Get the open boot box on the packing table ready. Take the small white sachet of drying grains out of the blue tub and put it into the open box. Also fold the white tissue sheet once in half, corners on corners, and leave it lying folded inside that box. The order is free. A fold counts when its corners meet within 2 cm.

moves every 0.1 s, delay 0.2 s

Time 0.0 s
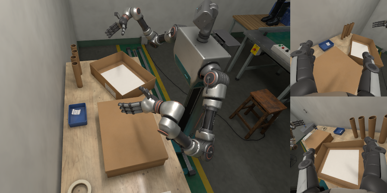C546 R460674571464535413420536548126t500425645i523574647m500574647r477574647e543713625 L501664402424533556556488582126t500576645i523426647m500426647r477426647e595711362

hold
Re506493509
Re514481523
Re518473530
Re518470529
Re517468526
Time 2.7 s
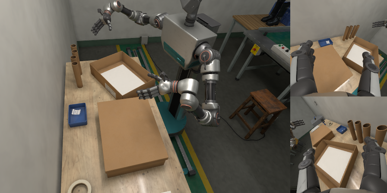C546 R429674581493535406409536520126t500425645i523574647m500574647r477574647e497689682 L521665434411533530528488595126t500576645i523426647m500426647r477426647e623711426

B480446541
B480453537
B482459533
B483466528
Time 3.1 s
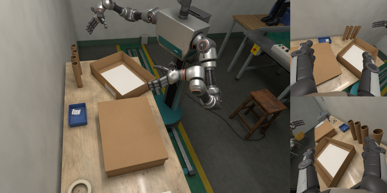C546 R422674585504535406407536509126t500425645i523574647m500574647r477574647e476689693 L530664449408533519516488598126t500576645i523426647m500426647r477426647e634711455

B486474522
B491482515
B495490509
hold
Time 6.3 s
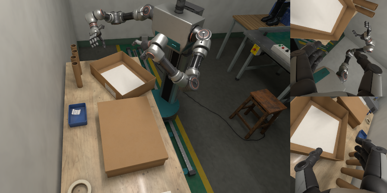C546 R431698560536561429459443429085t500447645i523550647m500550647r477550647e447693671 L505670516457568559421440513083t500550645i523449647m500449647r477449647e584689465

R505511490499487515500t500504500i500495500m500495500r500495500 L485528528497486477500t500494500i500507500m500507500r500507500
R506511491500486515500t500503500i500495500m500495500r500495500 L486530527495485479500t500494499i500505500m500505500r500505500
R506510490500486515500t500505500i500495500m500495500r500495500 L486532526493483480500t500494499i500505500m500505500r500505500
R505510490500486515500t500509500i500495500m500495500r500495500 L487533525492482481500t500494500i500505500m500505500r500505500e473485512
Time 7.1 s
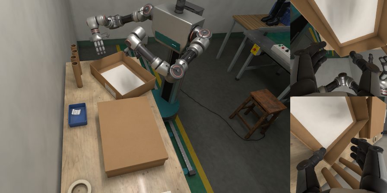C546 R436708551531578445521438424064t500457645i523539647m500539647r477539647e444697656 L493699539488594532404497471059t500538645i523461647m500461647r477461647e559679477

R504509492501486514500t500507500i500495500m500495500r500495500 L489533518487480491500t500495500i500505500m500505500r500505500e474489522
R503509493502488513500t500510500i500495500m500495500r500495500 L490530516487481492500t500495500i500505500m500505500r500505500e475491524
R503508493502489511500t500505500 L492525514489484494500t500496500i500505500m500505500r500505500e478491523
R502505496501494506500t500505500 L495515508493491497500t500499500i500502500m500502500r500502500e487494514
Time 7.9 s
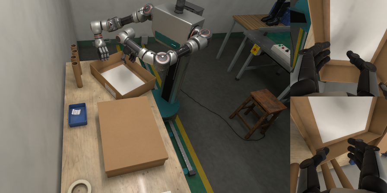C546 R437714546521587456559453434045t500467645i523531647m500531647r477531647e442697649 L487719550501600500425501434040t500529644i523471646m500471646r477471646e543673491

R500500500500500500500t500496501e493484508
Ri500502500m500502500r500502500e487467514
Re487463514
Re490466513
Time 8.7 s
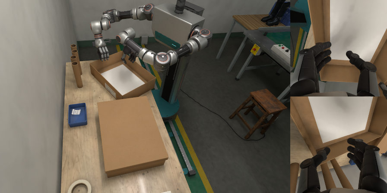C546 R437714546520588456559453434046t500468645i523531646m500531646r477531646e436676656 L487719550501600500425501434040t500530644i523472646m500472646r477472646e544673491

Re496471503
Re497472501
Re498474501
Re498473499
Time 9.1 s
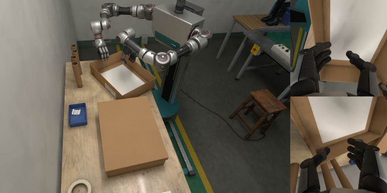C546 R437714546520587456559453434046t500468645i523531646m500531646r477531646e434663657 L487719550501600500426501433040t500530644i523472646m500472646r477472646e544673491

Re499473498 Le500502500
Re500473497
Re500473494
Re501473493
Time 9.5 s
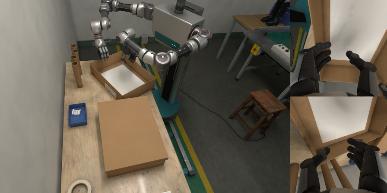C546 R437714546520587456559453434046t500468645i523531646m500531646r477531646e433651656 L487719550501600501426501433040t500530644i523472646m500472646r477472646e544673491

Re502471492
Re503472493
hold
hold
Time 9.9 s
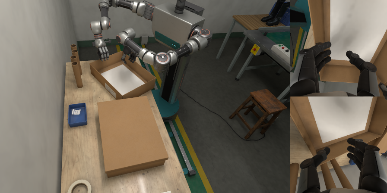C546 R437714546521587456559453434046t500468645i523531646m500531646r477531646e434638653 L487719550501600500426501433040t500530644i523472646m500472646r477472646e544673491

hold
L499511500500501500500
L499524500
L499530500
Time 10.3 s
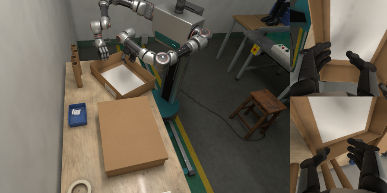C546 R437714546521587456559453434046t500468645i523531646m500531646r477531646e434638653 L487720550500600500425501433040t500530644i523472646m500472646r477472646e544674491

L499533500
L500532500
L500529500501501500500
L500528500
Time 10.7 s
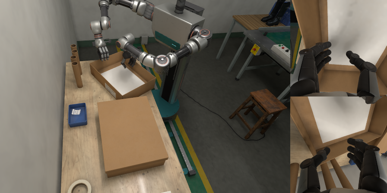C546 R437714546521587456559453434046t500468645i523531646m500531646r477531646e434638653 L486734550501600501425501434040t500530644i523472646m500472646r477472646e545681492

L501527500500500500500
L500520500
L500514500
L500510500
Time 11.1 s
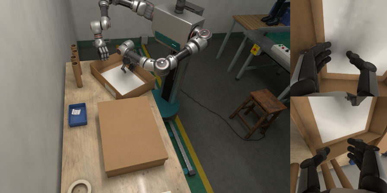C546 R437714546521587456559453434046t500468645i523531646m500531646r477531646e434638653 L486746550501600501425501434040t500530644i523472646m500472646r477472646e547686493

R500501500 L500508499
R501504499 L502504493
R501508498 L504502487
R501511497 L504502484t500499500i500501500m500501500r500501500
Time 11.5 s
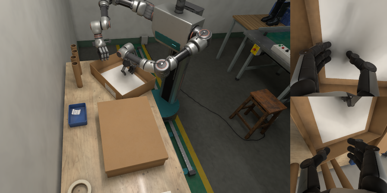C546 R437714546521587456559453434046t500468645i523531646m500531646r477531646e434638653 L486749550501600501424501435039t500529644i523472646m500472646r477472646e548688493

R501512497e499501494 L504502482t500496500i500503500m500503500r500503500
R501513497 L503502482t500494499m500504500
R501512496 L501502483i500504500r500503500
R501513497 L497502484t500497500
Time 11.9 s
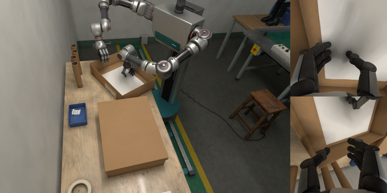C546 R438720545521587456559453434046t500468645i523531646m500531646r477531646e434639650 L488749542501600501424501435035t500526644i523473646m500474646r477474646e551687488

R501513497e498510495 L493502485r500502500
R501513497e498512497 L490502486t500500501
R500513497e498512496 L488502486t500501501
R501513497e499507497 L488502487
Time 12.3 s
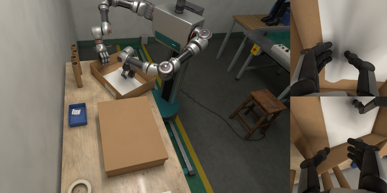C546 R439725543521588456559453434046t500468645i523531646m500531646r477531646e433643648 L486750536501600501425502434030t500523644i523475646m500475646r477475646e552686487

R501512497 L489502488
R501511497 L490502489
R500510497 L490502490t500503501
L494502494
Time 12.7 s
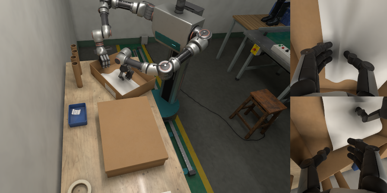C546 R439731542521587456559453434046t500468645i523531646m500531646r477531646e432646646 L481750531501600501424502434029t500523644i523475646m500476646r477476646e551686487

R500502500 L498502497
hold
L499502499500499500500
hold
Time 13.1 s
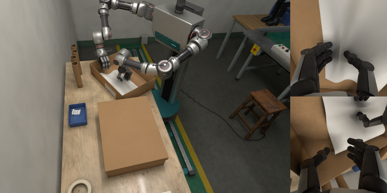C546 R439732542521587456559453434046t500468645i523531646m500531646r477531646e432646646 L479749530501600501424501434030t500523644i523475646m500476646r477476646e550685487

hold
hold
L500501500497500503500
L501500500494500506500
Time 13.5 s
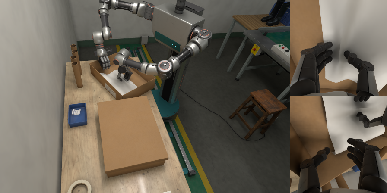C546 R439732542521587456559453434046t500468645i523531646m500531646r477531646e432646646 L479749530501600501425501434030t500523644i523476646m500476646r477476646e550685488

L501499501493500508500
L501499501491500509500t500505501i500496501m500496501r500496501
L501498501490500510500i500495501m500495501r500495501
L502498501491500510500t500504500r500495500
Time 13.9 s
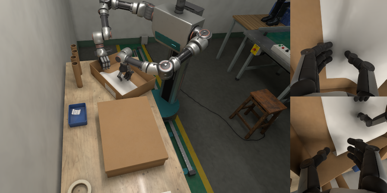C546 R439732542521587456559453434046t500468645i523531646m500531646r477531646e432646646 L480749530490599491426486435033t500526645i523475646m500475646r477476646e551683485

L502499502491500510500i500496500m500496500r500495500
L502499502490500510500m500496500
L503499503490500510500
L503499503491500510500i500497501
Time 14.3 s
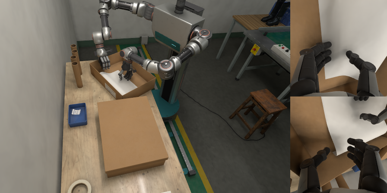C546 R439732542521587456559453434046t500468645i523531646m500531646r477531646e432646646 L480747531474594477429466438040t500530645i523472646m500472646r477472646e552681484

L502499502492500509500
L502500502493500507500r500498501
L501500501496500504500m500498501
hold
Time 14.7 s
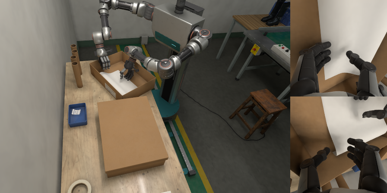C546 R439732542521587456559453434046t500468645i523531646m500531646r477531646e432646646 L481746531462586467435450443041t500530645i523472646m500471646r477471646e551680484

Lr500499501
Lm500499501
Li500499500
hold
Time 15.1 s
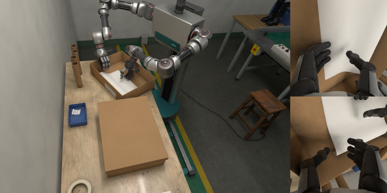C546 R439732542521587456559453434046t500468645i523531646m500531646r477531646e432646646 L481746531461586466436448443041t500530645i523471647m500471647r477471647e551680484

Lm500499500r500500501
Lr500500501
Lr500499500
Lm500499500r500499500
Li500500501
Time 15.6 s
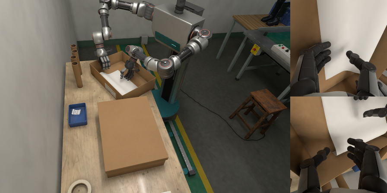C546 R439732542521587456559453434046t500468645i523531646m500531646r477531646e432646646 L481746531461586466436449443040t500530645i523471647m500472647r477472647e551680484

Lm500499500
Li500500501m500499500
Li500499500m500500501r500499500
Li500499499m500501500
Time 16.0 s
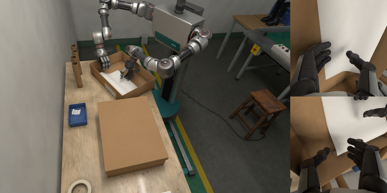C546 R439732542521587456559453434046t500468645i523531646m500531646r477531646e432646646 L481746531461586466436448443040t500530645i523472647m500472647r477472647e551680484

Lm500501500r500500499
Lm500500499
Li500501500
Lm500499500
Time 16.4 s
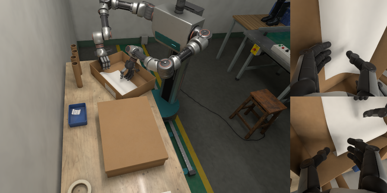C546 R439732542521587456559453434046t500468645i523531646m500531646r477531646e432646646 L481746531461586466436448443039t500530645i523472646m500473647r477472646e551680484

hold
hold
hold
hold
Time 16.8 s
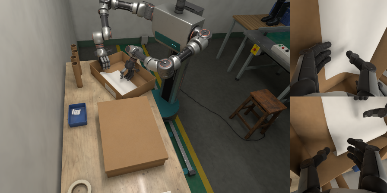C546 R439732542521587456559453434046t500468645i523531646m500531646r477531646e432646646 L481746531461586466436448443040t500530645i523473646m500472646r477472646e551680484

R502503498499501500500t500498500i500502500m500502500r500502500
R504505497497501499500t500497500i500503500m500503500r500503500
R506507496495501499500t500495500i500504500m500504500r500504500
R506508496495502500500t500497500i500502500m500502500r500502500
R506510496495502500500t500494500i500505500m500505500r500505500
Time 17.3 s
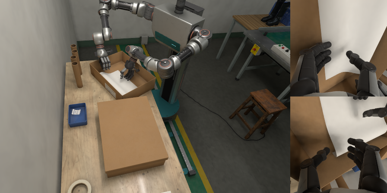C546 R441734540521585452557450435050t500465645i523533646m500533646r477533646e432648646 L481746531461586466436448443040t500530645i523473646m500472646r477472646e551680484

R506511496494502499500t500497500i500503500m500503500r500503500 Lm500500501r500500501
R505512495494502499500t500494500i500506500m500506500r500506500
R505512495494502499500
R507512494
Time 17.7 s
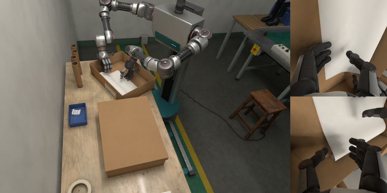C546 R443738539520582446555445437057t500462645i523537646m500537646r477537646e432653647 L481746531461586466436448443040t500530645i523473646m500472647r477472646e551680484

R508510493498501499500
R508506490 Lm500499500
R509503490
R508502491 Lr500499500
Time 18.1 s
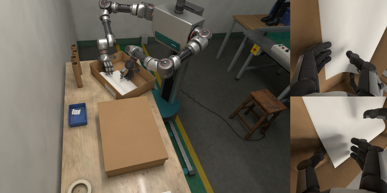C546 R446743535519579442553442439064t500458645i523540646m500540646r477540646e432657645 L481746531461586466436448443039t500530645i523473646m500473647r477473647e551680484

R507502493 L500501500
R507501499500499499500 L502501502502500498500
R508501505e500497501 L505502505504500496500
R508501507501499499500e500496503 L506502506505500494500m500498500
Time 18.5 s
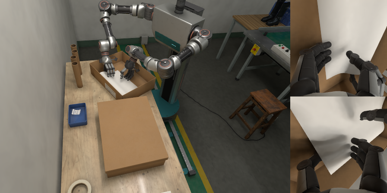C546 R450743532520579442554441439065t500458645i523540646m500540646r477540646e431659642 L481746532462587467435450443039t500530645i523473646m500473647r477473647e551680484

R508500508501498498500 L507502507506500493500i500499500r500498500
R508500508501498498500 L507502507507500493500
R509500508501499498500 L508502507507500493500
R510500508501499498500 L508503507506500493500m500497500
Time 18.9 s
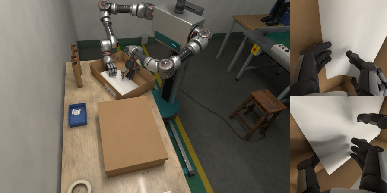C546 R453743535523579443554441440064t500458645i523540646m500540646r477540646e432657644 L484747534470592474431460439039t500530645i523473646m500473646r477473646e552681484

R510500508501498498500 L507503507506500493500r500498500
R509501508501498498500 L507503508507500493500i500499501
R508501508501499498500t500501500i500499500m500499500r500499500 L508503507506500493500m500497501r500497501
R508500508501499498500 L507503506506500494500
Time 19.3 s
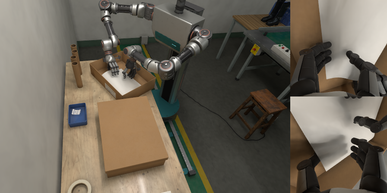C546 R458743539527579445553440440064t500458645i523540646m500540646r477540646e432657646 L488748538482597484427476436039t500530645i523473646m500473646r477473646e553683484

R507500507501499498500 L506503506505500495500i500498501m500497501
R504500503501499499500 L504502504503500497500
Li500497501m500497501
hold
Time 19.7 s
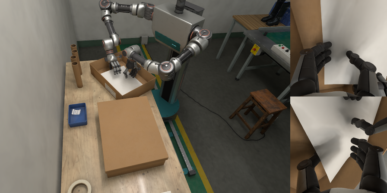C546 R461743541529579446553440440063t500459645i523540646m500540646r477540646e432657648 L491748540489599490426485434040t500530645i523473647m500472646r477472646e553685484

hold
hold
L500498499t500501500i500496500m500496500r500497500
L500494497501500500500t500503500i500494500m500494500r500495500
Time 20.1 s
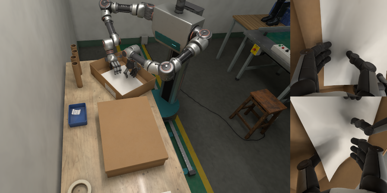C546 R461743541529579446553440440063t500459645i523540646m500540646r477540646e432657647 L491748540489599491426486434040t500530645i523473647m500472647r477471647e553685484

L499492495502499501500m500497500r500497500
R500500500 L497493493503498502500t500503500i500498500
L496495490505498502500t500504500i500498500m500499500r500498500
L496497488507498502500
